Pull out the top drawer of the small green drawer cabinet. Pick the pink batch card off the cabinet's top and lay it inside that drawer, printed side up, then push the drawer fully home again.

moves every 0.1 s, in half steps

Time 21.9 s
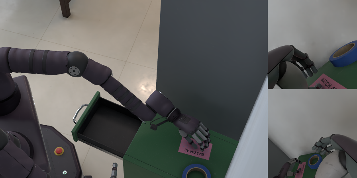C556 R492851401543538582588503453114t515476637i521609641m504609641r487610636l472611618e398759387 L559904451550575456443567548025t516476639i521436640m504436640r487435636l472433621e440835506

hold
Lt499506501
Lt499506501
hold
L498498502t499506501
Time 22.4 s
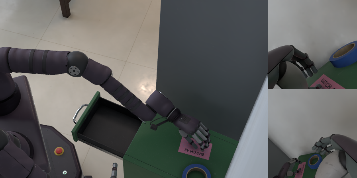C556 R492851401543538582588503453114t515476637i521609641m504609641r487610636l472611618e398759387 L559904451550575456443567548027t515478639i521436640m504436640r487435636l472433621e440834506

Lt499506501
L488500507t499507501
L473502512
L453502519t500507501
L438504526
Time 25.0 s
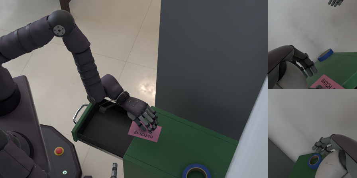C556 R492851401543538582588503453114t515476637i521609641m504609641r487610636l472611618e399759387 L508903472551574456443567548029t515480639i521436640m504436640r487435636l472433621e429798525

L485484509498500498500t499509502
L467486522496500496500
L448496536496500494500t499503501
L435500546493500492500t499500500
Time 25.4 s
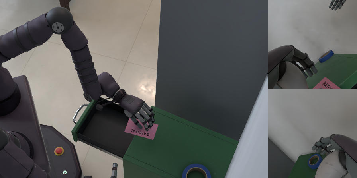C556 R492851401543538582588503453114t515476637i521609641m504609641r487610636l472611618e399759387 L504902474552573455444568547036t515488641i521436640m504436640r487435636l472433621e428796528

L427504549493500490500t500498500
L427506549491500491500t501495499
L433514547491500493500t501494499
L452530533493500492500t501495499
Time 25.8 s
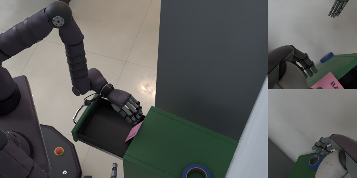C556 R492851401543538582588503453114t515476637i521609641m504609641r487610636l472611618e399759387 L491903483556568453448573544031t515483640i521436640m504436640r487435636l472433621e426796535

L475544516493500492500t500495499i500502500m500502500r500502500l501502500
L500540496t500494499i500503500e526550496
L517526485t500498500i500501500
L524510476t500494499i500503499m500502499
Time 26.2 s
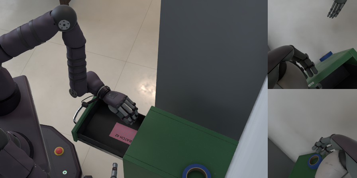C556 R492851401543538582588503453114t515476637i521609641m504609641r487610636l472611618e399759387 L490909484558565451451576542023t515477639i521439640m504438640r487437636l473435621e430804536

L525502478t500501500i500499500m499500500
L517498485m500499500
Lt500503501
hold
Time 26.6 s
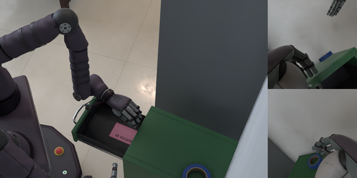C556 R492851401543538582588503453114t515476637i521609641m504609641r487610636l472611618e399759387 L493910481558565451451576542025t515478639i521438640m504438640r487437636l473435621e431805534

hold
hold
Lt500495500i500504500m500504500r500505500l500505500
hold
Lt500495500i500504500m500504500r500505500l500505500
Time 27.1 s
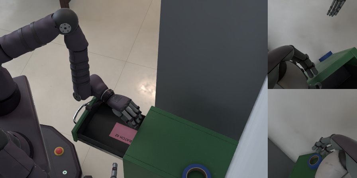C556 R492851401543538582588503453114t515476637i521609641m504609641r487610636l472611618e399759387 L493910481558565451451576542017t515474640i521441640m504441640r487442636l473439621e431805534

Lt500496500i500504500m500504500r500505500l500505500
Lt500496500i500504500m500504500r500505500l500505500
Lt500496500i500504500m500504500r500505500l500505500
Lt500495500i500504500m500504500r500505500l500505500
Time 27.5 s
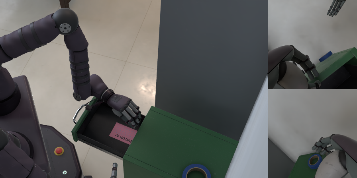C556 R492851401543538582588503453114t515476637i521609641m504609641r487610636l472611618e399759387 L493910481558565451451576542007t515469640i521446640m504446640r487448636l473445621e431805534

Lt500495500i500504500m500504500r500505500l500505500
Lt500495500i500505500m500505500r500505500l500505500
Lt500495500i500505500m500505500
L498494502i500505500m500505500
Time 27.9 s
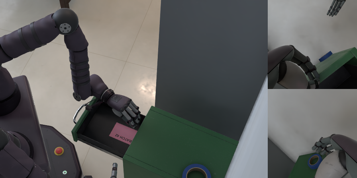C556 R492851401543538582588503453114t515476637i521609641m504609641r487610636l472611618e399759387 L493910481558565451451576542000t515463640i521451641m504452640r487454636l473451621e431805534

L494484504t500497499i500502499m500501500
L490472507t500492497i500504498m500501499
L483462509t500495499i500503499
L479460509t500496499m500501500
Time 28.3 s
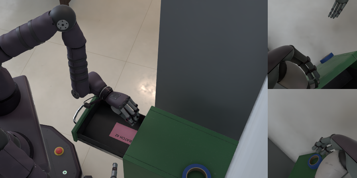C556 R492851401543538582588503453114t515476637i521609641m504609641r487610636l472611618e399759387 L492906482558565451451576542000t515462639i521452641m504453640r487454636l473451621e429802535

L477468512498502498500
L483480509
L488490507
L494496502500500500500
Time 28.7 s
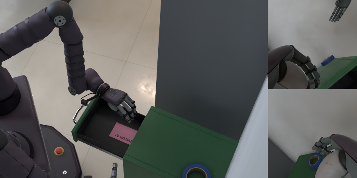C556 R492851401543538582588503453114t515476637i521609641m504609641r487610636l472611618e399759387 L489902483558564450452577542000t515462640i521452641m504453640r487454636l473451621e427798537

hold
L498498500
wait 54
L485500509498502502500
L465500518498506504500t500499499i499501499m500498500r500498500l500498500
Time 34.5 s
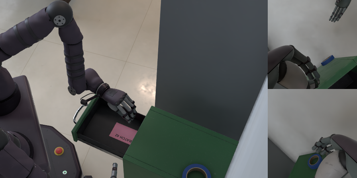C556 R492852401543538582588503453114t515476637i521609641m504609641r487610636l472611618e399759387 L488902483558564450451577542000t515462640i521452641m504453640r487454636l473451621e426798537

L438502532497512508500t500505500i500496499m500494500r500493500l499493500
L419502544497518512500t500510500i500492500m500492500r500491500l500491500
L401506553495520516500t500510500i500492500m500492500r500491500l500491500e475486542
L393506555493522516500
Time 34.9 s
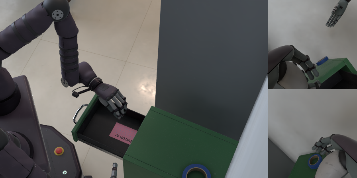C556 R492851401543538582588503453114t515476637i521609641m504609641r487610636l472611618e399759387 L475903490549567444450574545011t515471640i521445641m504445640r487445636l473442621e423795543

L387506556493524516500i500498500
L388506558493524516500
L388506558493524518500
L387506556493524518500
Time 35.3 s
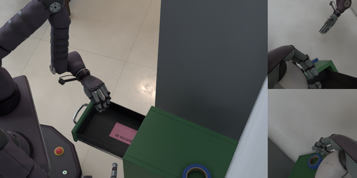C556 R492851401543538582588503453114t515476637i521609641m504609641r487610636l472611618e399759387 L455904499534569436449571549015t515473639i521443641m504443640r487442636l473440621e418794552

L387508556493526518500e477502540
L389514556495524518500e482512537
L391530551493516518500e493528541
L395546545493506516500e499550548
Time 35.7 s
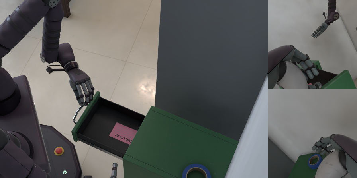C556 R492851401543538582588503453114t515476637i521609641m504609641r487610636l472611618e399759387 L435906508519569430449567553015t515473639i521443641m504443640r487442636l473440621e414795559

L402564537493496516500e505574552
L416578528493490516500e509590551
L437586516495486514500e515600543
L456586507495486512500
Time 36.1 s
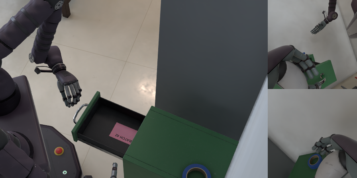C556 R492851402543538582588503453114t515476637i521609641m504609641r487610636l472611618e399759387 L420919513516568428440564548015t515473639i521443641m504443640r487442636l473440621e415810568

L474574500497490510500
L486556497499492508500
L494532498
hold
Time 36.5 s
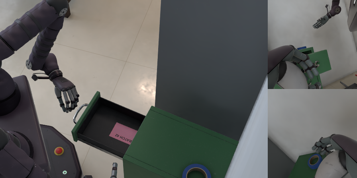C556 R492851402543538582588503453114t515476637i521609641m504609641r487610636l472611618e399759387 L417930512516567428434562543015t515473639i521443641m504443640r487442636l473440621e417822571

L498504500
hold
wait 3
L516498493
L535498484498500498500
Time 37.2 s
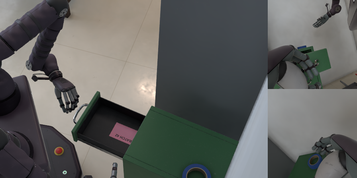C556 R492851402543538582588503453114t515476637i521609641m504609641r487610636l472611618e399759387 L417931512516568428434562543015t515473639i521443641m504443640r487442636l473440621e417822571

L560500470498500496500
L579500459498500494500e528502464
L595500450498500494500
L601500447498500494500r499496501
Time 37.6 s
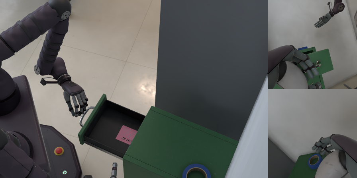C556 R492851402543538582588503453114t515476637i521609641m504609641r487610636l472611618e399759387 L430931506518566427436564542015t515473639i521443641m504443640r488445635l473440621e421822566

L601500447498500494500
L601498447497500492500r499495502
L603498447497500492500
L603498447495500492500r499495502
